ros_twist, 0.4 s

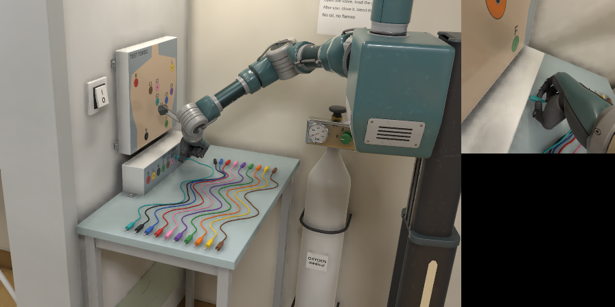R 548 -447 32, 32 -9 -94, -25 -97 1, 0, tips 15 36 106, 19 56 108, 7 45 63, -10 43 56, -22 41 51. Base. Camera 222 1074 656, 11 -93 -36, -99 -13 4

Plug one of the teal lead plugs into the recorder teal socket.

twist: {linear: {x: 0.021, y: -0.003, z: 0.001}, angular: {x: 0.00, y: 0.00, z: 0.00}}
gripper: {position: 0.000}
thumb: {thumb_x: 0.000, thumb_y: 0.000, thumb_z: 0.000}
index: {index_x: 0.000, index_y: 0.000, index_z: 0.000}
middle: {middle_x: 0.000, middle_y: 0.000, middle_z: 0.000}
ring: {ring_x: 0.000, ring_y: 0.000, ring_z: 0.000}
little: {little_x: 0.000, little_y: 0.000, little_z: 0.000}
cmd_vel: {linear: {x: 0.000, y: 0.000}, angular: {z: 0.000}}
